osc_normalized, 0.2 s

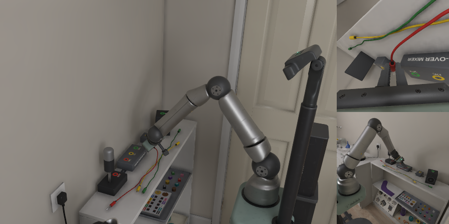R 607 -139 75, 32 -63 -70, 50 75 -44, 11. Camera 10 1392 1069, 29 -85 -44, -94 -33 3

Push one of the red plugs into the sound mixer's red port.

[0.020, 0.026, 0.037, -0.096, 0.088, 0.200, 1.00]
